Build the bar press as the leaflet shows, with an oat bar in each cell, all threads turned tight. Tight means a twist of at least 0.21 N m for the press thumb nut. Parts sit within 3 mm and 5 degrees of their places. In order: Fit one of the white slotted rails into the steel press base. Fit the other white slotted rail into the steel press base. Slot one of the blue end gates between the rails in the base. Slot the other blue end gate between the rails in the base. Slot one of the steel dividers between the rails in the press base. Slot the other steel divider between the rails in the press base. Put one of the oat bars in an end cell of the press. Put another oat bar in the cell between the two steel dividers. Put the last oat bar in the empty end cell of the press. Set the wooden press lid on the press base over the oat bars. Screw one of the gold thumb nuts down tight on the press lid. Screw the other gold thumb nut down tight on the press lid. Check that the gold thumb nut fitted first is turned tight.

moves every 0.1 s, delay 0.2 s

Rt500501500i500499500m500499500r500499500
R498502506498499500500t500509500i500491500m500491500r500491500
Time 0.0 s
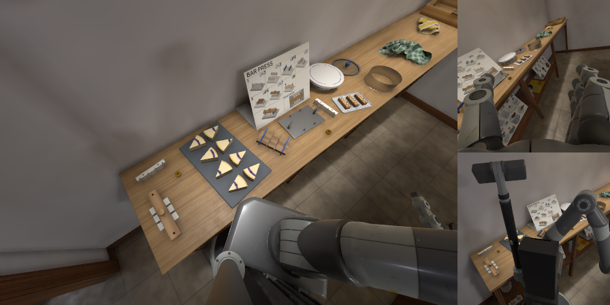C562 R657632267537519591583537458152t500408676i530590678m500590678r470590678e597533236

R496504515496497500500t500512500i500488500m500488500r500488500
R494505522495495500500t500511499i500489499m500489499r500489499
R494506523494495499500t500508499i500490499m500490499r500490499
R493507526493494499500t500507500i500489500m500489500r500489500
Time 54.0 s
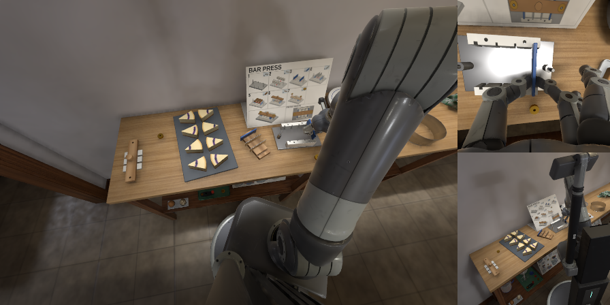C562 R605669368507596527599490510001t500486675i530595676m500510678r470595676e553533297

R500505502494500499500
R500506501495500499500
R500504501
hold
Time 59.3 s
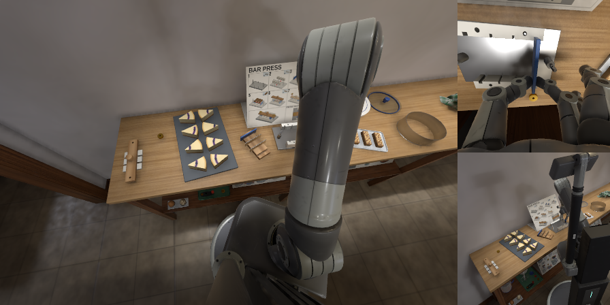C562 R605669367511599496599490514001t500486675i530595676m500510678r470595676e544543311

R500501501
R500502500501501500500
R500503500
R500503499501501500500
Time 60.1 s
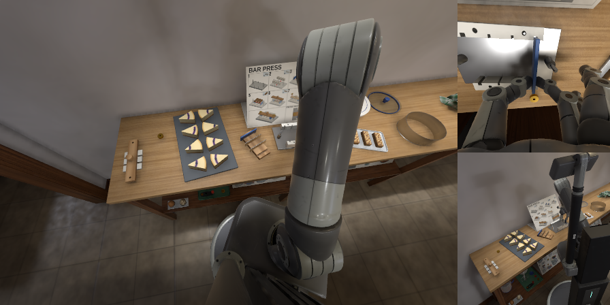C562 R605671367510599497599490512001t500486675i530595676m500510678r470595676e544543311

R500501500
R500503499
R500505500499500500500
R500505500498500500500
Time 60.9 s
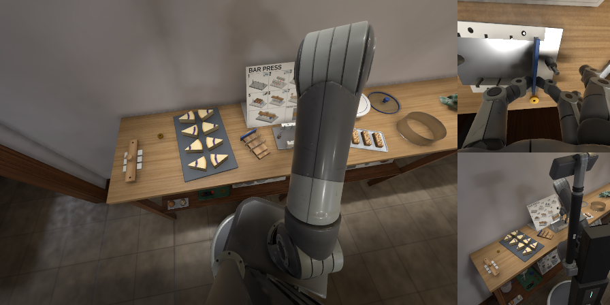C562 R605673367511599495599490512001t500486675i530595676m500510678r470595676e544545313

R500505500499500500500
R500510500498500501500
R500512500498500501500
R500510500
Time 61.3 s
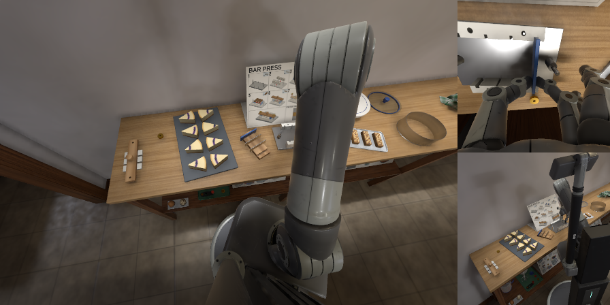C562 R605674367511599495599490512001t500486675i530595676m500510678r470595676e544545314

R499507500
R499505500
hold
hold
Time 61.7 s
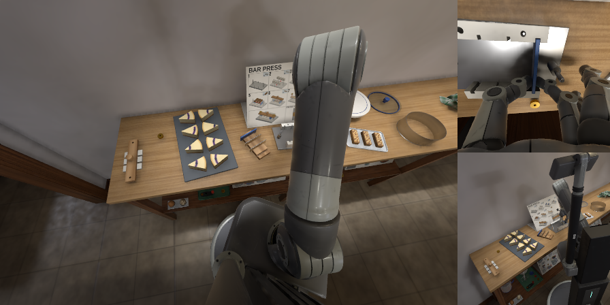C562 R605678367510599493599491512001t500486675i530595676m500510678r470595676e545548317

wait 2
Rt500505498i500499500m500490496
Rt500502500i500499500m500497499
Rt500499500i500501500m500501500
R500499500t500498500i500501500m500502500
R500489500t500496500m500503500
R500477500t500496500m500503500
R500464499
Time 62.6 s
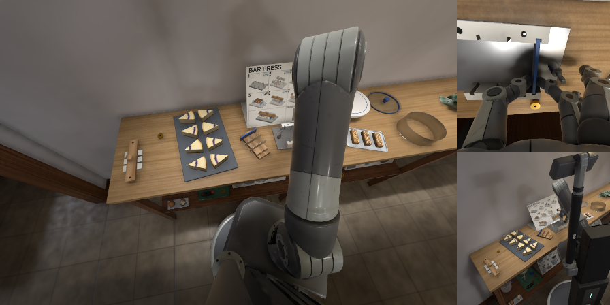C562 R605678367510599493599491512004t500485676i530596676m500513679r470595676e545548317

R500457499500499500500t500499500i500512494m500503500r500512494e494484481
R493460498499491501500i500517490r500520489
R485468495499483502500i500516490m500501499r500520488
R480482493499477503500t500499500i500513491r500516489
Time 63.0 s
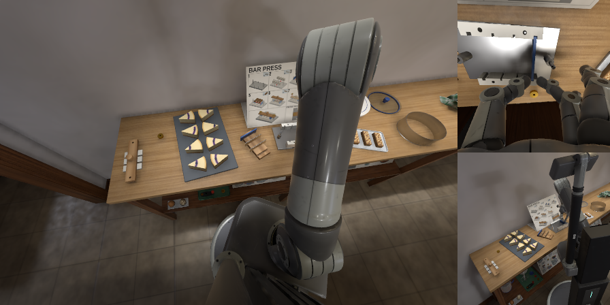C562 R605664367510599494599491513011t500482676i530598675m500516679r470597675e543542310

R477495493498473504500i500513490r500511491
R474501495498471503500i500510492r500508494
R473501496499472503500i500507494r500505496
R472500497500472503500
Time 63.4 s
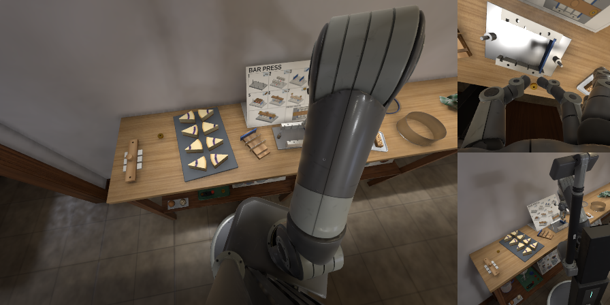C562 R597656365508600495589495545012t500481676i530618663m500516678r470619661e543534300

R472500498500472503500
R471500500499472503500
R470499501499472503500
R470499502500472502500
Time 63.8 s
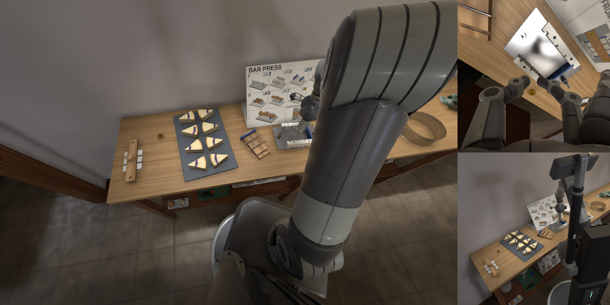C562 R584656364506600498562498579012t500481676i530624657m500517678r470625657e544530293

R470499502501472502500
R469499502501472502500
R469498502500472502500
R468498502500471502500
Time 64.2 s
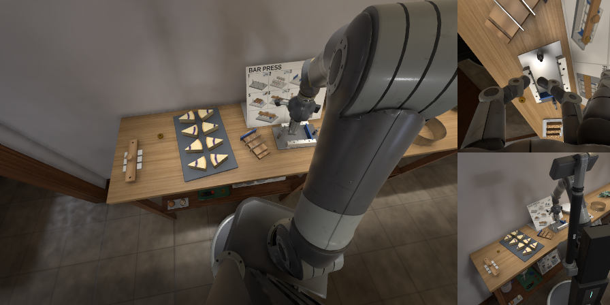C562 R571656364503600500522500597013t500481676i530624657m500517678r470625657e544528289

R466499503501472502500
R462499504502472502500
R458499505502473501500
R452500506503477502500
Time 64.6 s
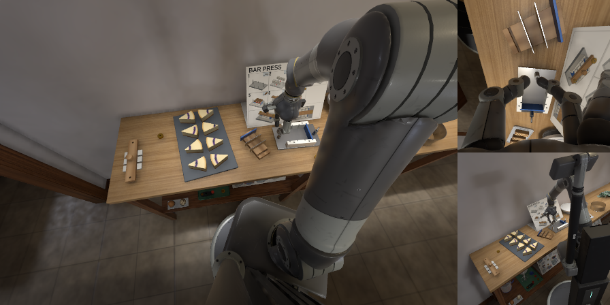C562 R558655365501600501484499599013t500481676i530624657m500517678r470625657e543527286

R446503507503482502500e487502502
R449512507502491502500e484505509
R457522507502499502500e485508514
R475526505502501502500e489509515
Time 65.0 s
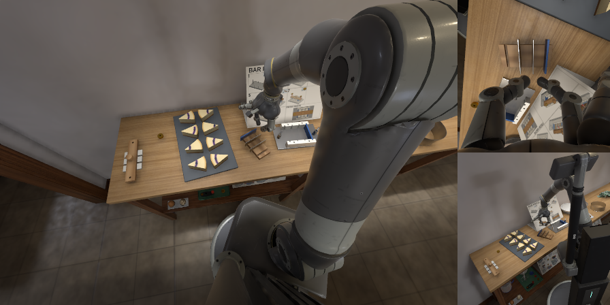C562 R535655368498600505446495584013t500481676i530624657m500517678r470625657e539527286

R489524502
R498515500
hold
hold
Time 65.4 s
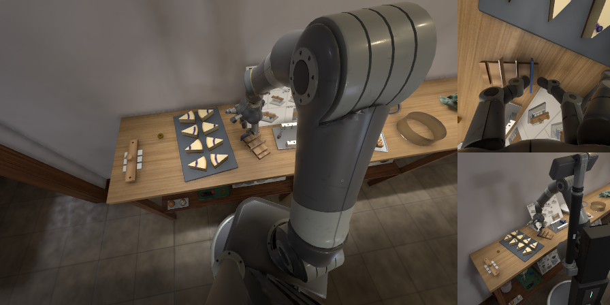C562 R523665370496600507444492583013t500481676i530624657m500517678r470625657e534531292

hold
R501508500
R501517501
R501520501499501500500
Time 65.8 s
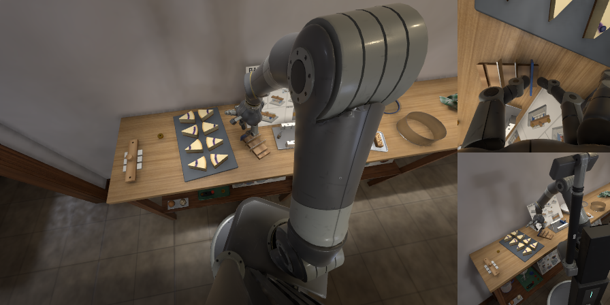C562 R523667370495600507445492583013t500481676i530624657m500517678r470625657e534531293

R501519500
R500516499
R500513499
R500507500
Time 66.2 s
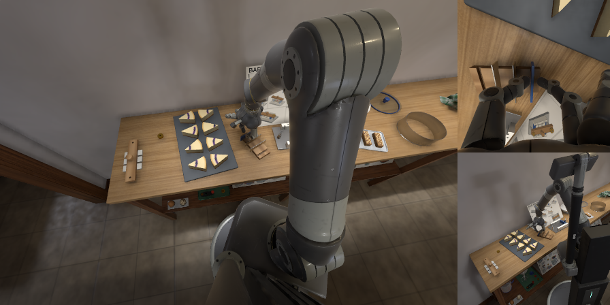C562 R523675370496600506445493583013t500481676i530624657m500517678r470625657e533534298

hold
hold
hold
Rt500504500m500496500
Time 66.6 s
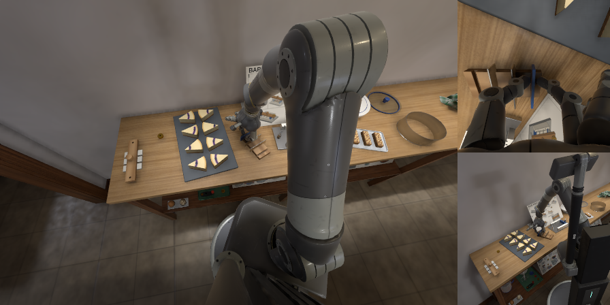C562 R523678370496600506445492583013t500481676i530624657m500517678r470625657e533536300

Rt500505500
Rm500496500
Rt500505500m500495500
Rt500505500
Rt500501499m500499499
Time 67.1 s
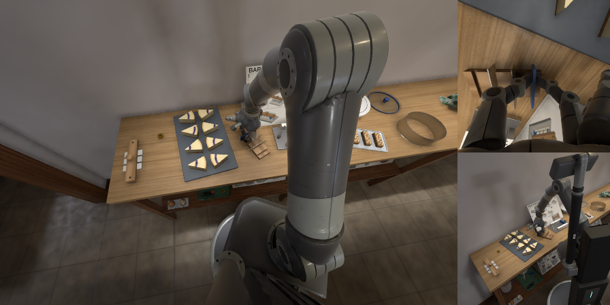C562 R523678370495600506445492583005t500485676i530624657m500513678r470625657e533536300

Rt500503498i500498502m500494497r500499501
Rt500505497i500493506m500490495r500495505
Rt500507497m500489495r500491508
Ri500492506
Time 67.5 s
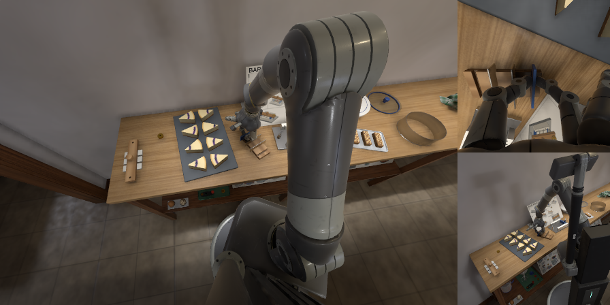C562 R523678370495600506445492583003t500486676i530624658m500512678r470624658e533536300

R500498500i500492506r500492506
R500489500i500492506r500492506
R500479500i500492505m500490496r500492506
R501469499i500492505r500493505
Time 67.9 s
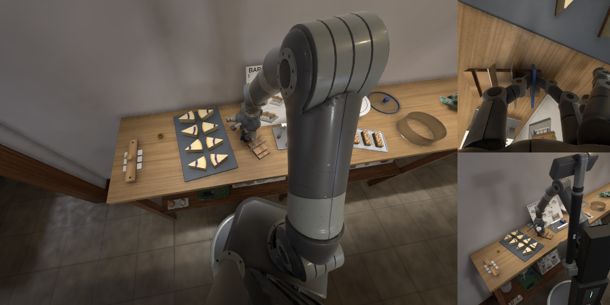C562 R523677370495600506445492583001t500487675i530614666m500511677r470614666e533536300

R502461501500498500500i500493505r500497502
R510458506500493500500i500492504
R521460512500488500500i500495502
R532465518499483500500i500500499
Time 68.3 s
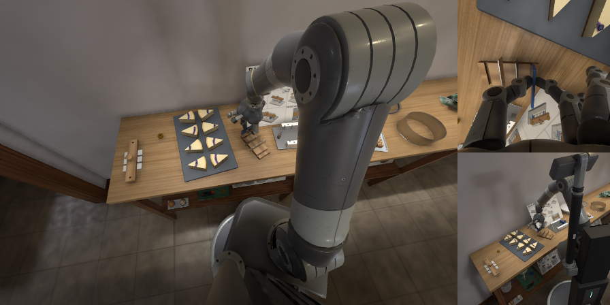C562 R524663371495600507443492582001t500487675i530605672m500511677r470607671e535531292

R539471521499478500500i500497501
R543478520499475500500i500494503
R546484514499473501500
R548492503500473501500
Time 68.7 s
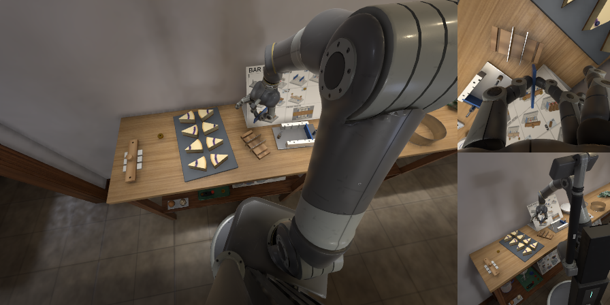C562 R538648378493600505422492562001t500487675i530600674m500511677r470606672e542529289

R547500493500473501500e516501501
R545508482500474501500
R542514475501475501500
R538519474501478501500
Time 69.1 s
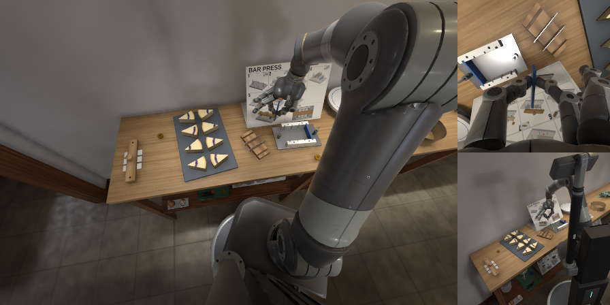C562 R556645379491600501405491530001t500487675i530595676m500511677r470605672e550530292

R532522477500482501500
R522526484500487500500
R513529490500492500500
R506528495
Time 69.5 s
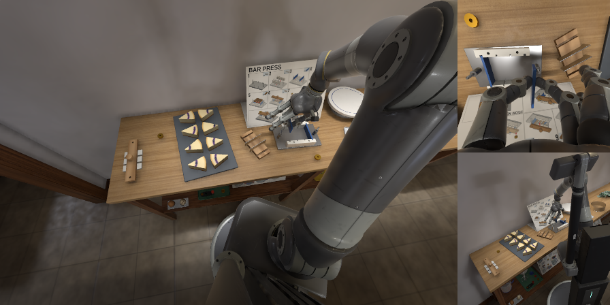C562 R574655368488599499401488495001t500487675i530595676m500511677r470605672e558529291

R502524499
R500513500
hold
R500499500
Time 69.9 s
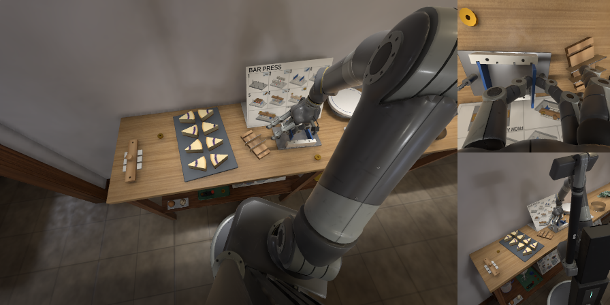C562 R576666366488599498401488490001t500487675i530595676m500511677r470605672e561533295

R500500500
R500501500501499500500
R500501499504499500500
R501501499507500500500
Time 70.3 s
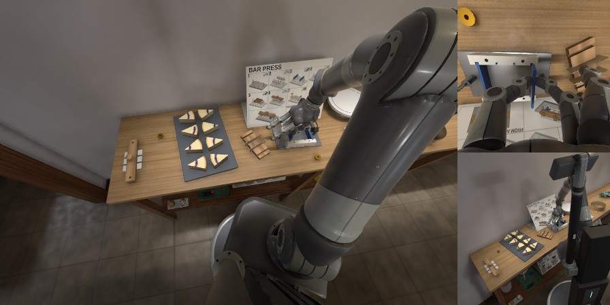C562 R576666366488599498401488490001t500487675i530595676m500511677r470605672e561533296

R501501499508500500500
R501502498507500500500
R501505499
R500508499502500500500
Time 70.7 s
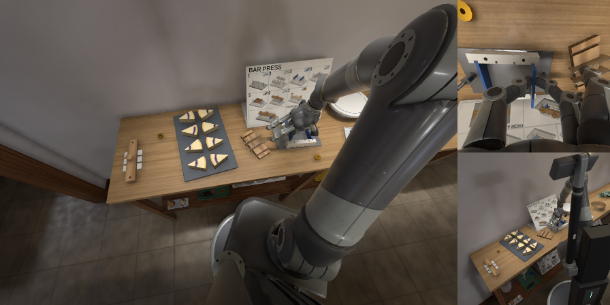C562 R577667366489599508401490488001t500487675i530595676m500511677r470605672e562531293

R500507499
R500503498499500500500
R500502499497500499500
R500504501495500499500
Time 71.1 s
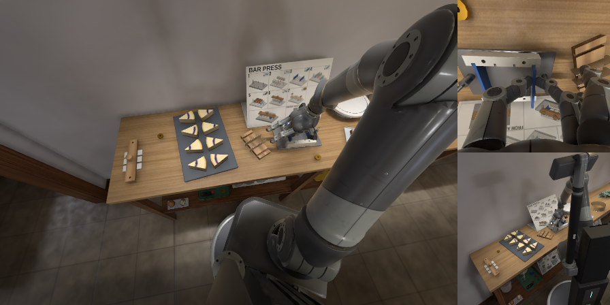C562 R577670365489599510401490488001t500487675i530595676m500511677r470605672e563531292

R500506502494500499500
R500506502495500499500
hold
hold
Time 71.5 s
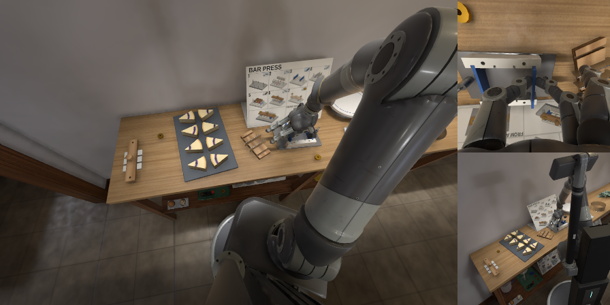C562 R577672365490599503401490489001t500487675i530595676m500511677r470605672e562533296

hold
R500507500
R500514501
R500513501
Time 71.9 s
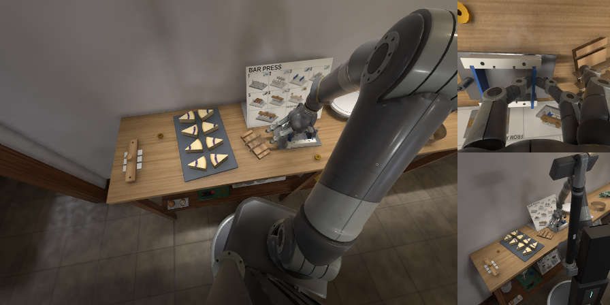C562 R577672366490600502401491489001t500487675i530595676m500511677r470605672e562534297

R500506500
R500502499
hold
hold
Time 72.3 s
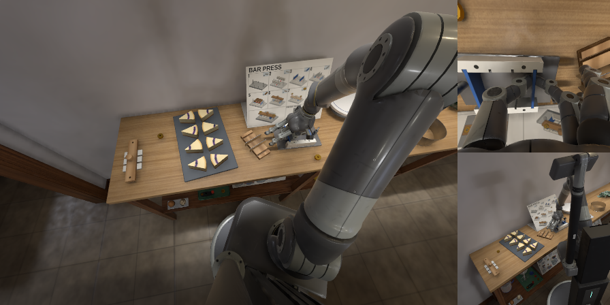C562 R577677366490600502401491489001t500487675i530595676m500511677r470605672e563536300

Rt500503499m500495499r500501499
R500500500500501501500t500499500m500499500r500501500
Rt500498500m500501500r500501500
R500499500500500500500t500498500m500502500
R500490500
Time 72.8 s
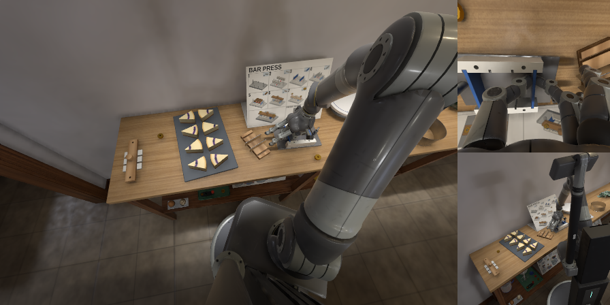C562 R577677366490599502401490489002t500486675i530595676m500512678r470604673e563536300

R500478500e492491489
R500467500t500499500i500502499r500502499
R498461502500501500500i500515492m500501500r500508494
R491463512499507500500t500498500i500522487r500514490
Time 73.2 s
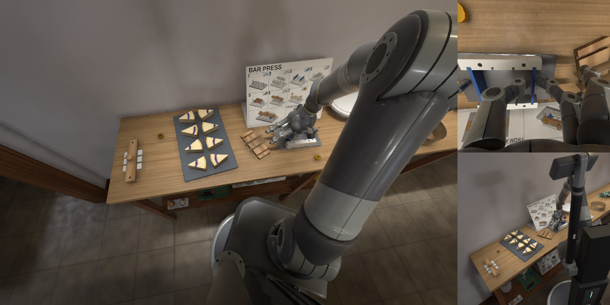C562 R577672366490599502401490489006t500484675i530595676m500514678r470605672e562534297

R482471524498515500500i500522486m500501500r500511492
R475483533498520499500i500514490m500501500r500511492
R473493534499521499500i500509493r500507493
R479498525499517500500r500506494
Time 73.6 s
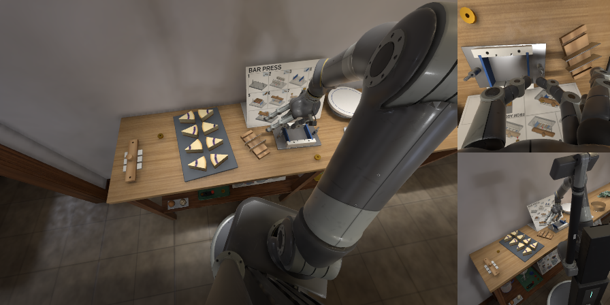C562 R573657371490599503401490501008t500483676i530615665m500514678r470616664e557530293

R487499516500511500500i500503497r500505496
R494500508i500503497r500503497
R498500502500501500500
Ri500504496r500505496
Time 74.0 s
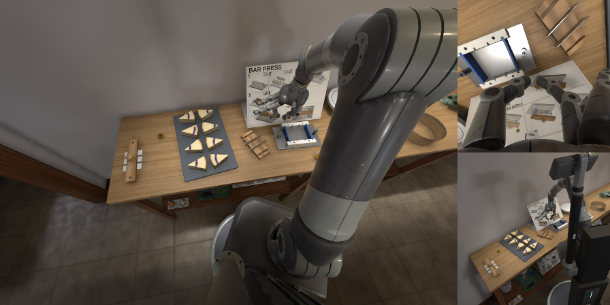C562 R564655382492600503404491526009t500482676i530622660m500515678r470619662e553533298

Rr500505496
Rt500499501m500501501r500506495
Rt500489505i500499500m500511504r500499501
Rt500468509i500493506m500530506r500489509
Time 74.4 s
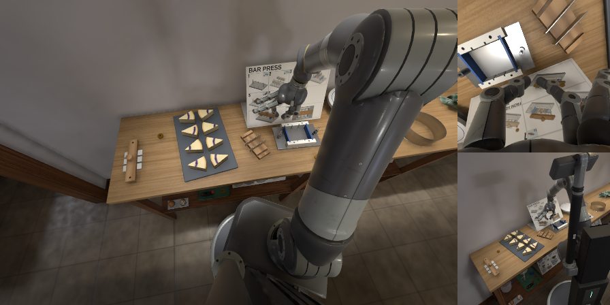C562 R563655383492600503404491527009t500482676i530621660m500515678r470621660e552533299

Rt500446505i500483512m500555504r500476516
Rt500439498i500476514m500554499r500471517
Rt500452493i500482510m500541496
Ri500487506m500526494r500489505
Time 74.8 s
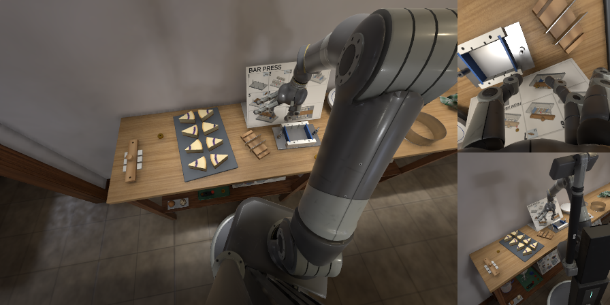C562 R563655383492600503404491527064t500456684i530613667m500544685r470613667e552533299

Rt500486494i500493502
hold
R498500499500501500500t500501498i500494500m500499498r500495500
R489500494500508500500t500510499i500488500m500489499r500487500
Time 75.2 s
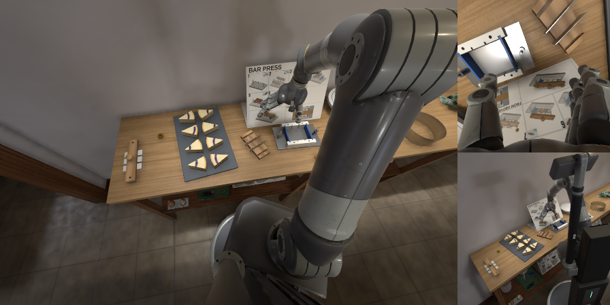C562 R563655383492600503404491527152t500411678i530592678m500588680r470592678e552533299

R478501487500515500500t500511499i500488500
R468502481500520500500t500510500i500488500m500489500r500489500
R464503479499523500500t500508500i500489500m500489500r500489500
R464505479499524500500t500507500i500489500m500489500r500489500
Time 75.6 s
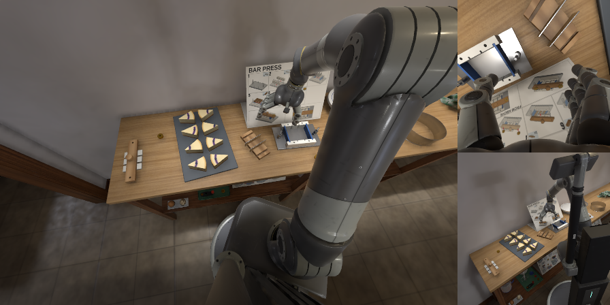C562 R558655380492600504408491538139t500418676i530580678m500580678r470580679e550532296

R464509479500524500500t500506500i500488500m500489500r500489500
R466514479500523500500t500506500i500488500m500489500r500489500
R470517482499520500500t500507500i500488500m500489500r500489500
R479519488499514500500t500508499i500488500m500489500r500489500
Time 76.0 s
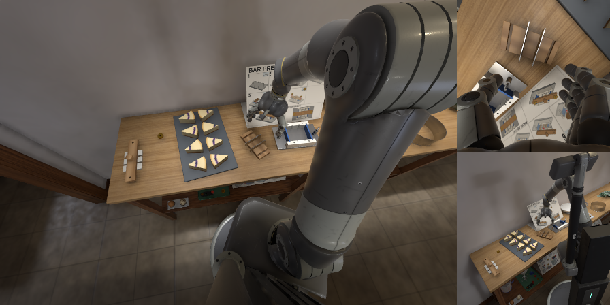C562 R543658371494600506428492569118t500426676i530566678m500567678r470567678e543528289

R489518494500507500500t500509499i500488500m500488500r500489500
R497511498t500510500i500488500m500488500r500489500
Rt500510500i500488500m500488500r500488500
R500500499500500501500t500511500i500488500m500488500r500488500
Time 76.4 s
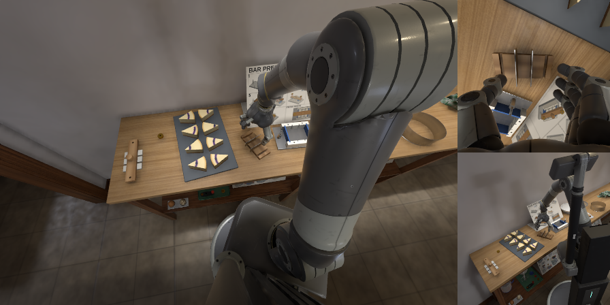C562 R533666365496600507445492583096t500434676i530552678m500554678r470554678e538529289

Rt500511500i500488500m500488500r500488500
Rt500510500i500488500m500488500r500488500
Rt500511500i500488500m500488500r500487500
Rt500512500i500488500m500487500r500487500
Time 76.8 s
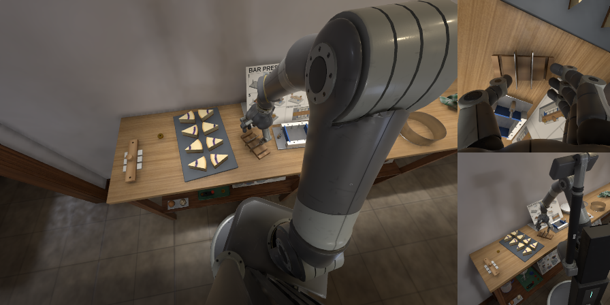C562 R533667365495600507445492583070t500446676i530538678m500539678r470540678e538529289

Rt500512500i500488500m500487500r500487500
Rt500512500i500489500m500487500r500487500
Rt500513500i500494500m500494500r500494500
Rt500513500i500496500m500495500r500494500
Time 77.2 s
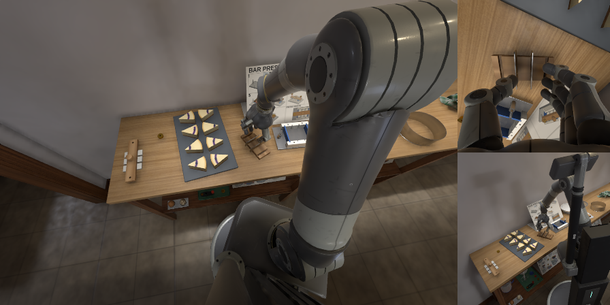C562 R533667365495600507445492583043t500458676i530523678m500524678r470525679e538529289

Rt500513500i500498500
Rt500513500
Rt500503499i500498499m500498499r500498499
Rt500504498i500497499m500497499r500497499
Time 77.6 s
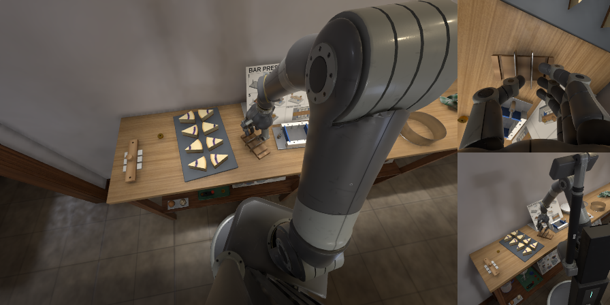C562 R533667365495600507445492583021t500472676i530517678m500517679r470517679e538529289

Rt500501500i500499500m500499500r500500499
Rt500505499i500499499m500499499r500499499
R500503500t500507498i500498499m500498499r500498499
R500510501499500499500t500508498i500497499m500497499r500497499e493505507
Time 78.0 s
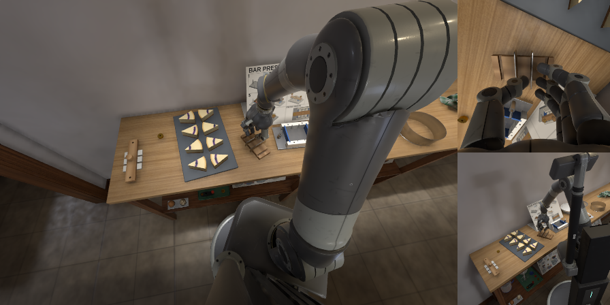C562 R533667365495600507445492583012t500479675i530514678m500514678r470514678e538529289

R500516501
R499518501t500498502i500503501m500503501r500503501
R501518499
R501516499500500500500i500503501
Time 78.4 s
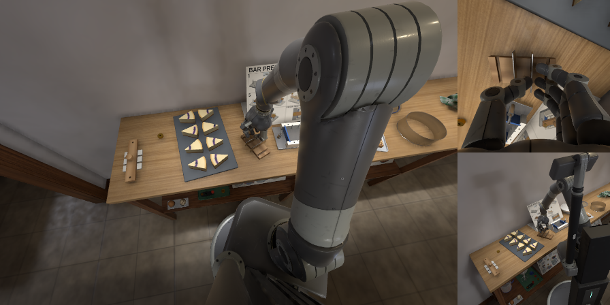C562 R533671365496600506445493583002t500486674i530512677m500512677r470512677e536531292

R500512500
hold
R500501499
hold
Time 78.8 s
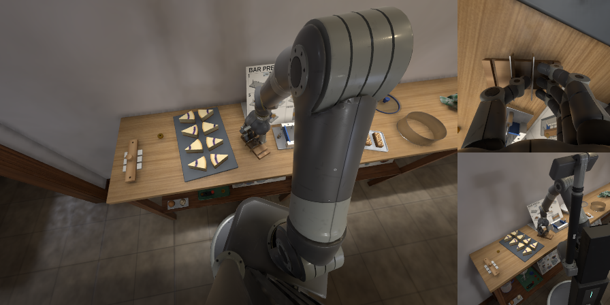C562 R533678365496600505445494583010t500482676i530515678m500515678r470515678e535533297

R500500500
Rt500505500i500496500m500495500r500496500
hold
Rt500505500i500495500m500495500r500495500
Rt500505500i500495500m500495500r500495500
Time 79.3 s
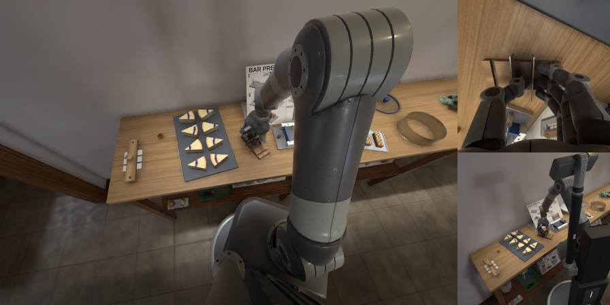C562 R533678365496600506445493583009t500483676i530515678m500515678r470515678e535534297

Rt500502500i500495500m500495500r500495500
Rt500502499i500500499m500499500r500500499
R500495500t500505498i500499499m500499499r500499499
R500485500t500508496i500498498m500498498
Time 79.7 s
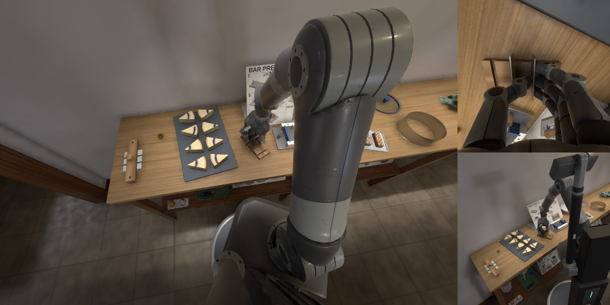C562 R533677365496600506445493583000t500487677i530510678m500510679r470510678e535534297

R500473500t500509496m500496498r500497499
R501462501500499500500i500496499r500496499
R508459506500495500500
R522464516499488500500
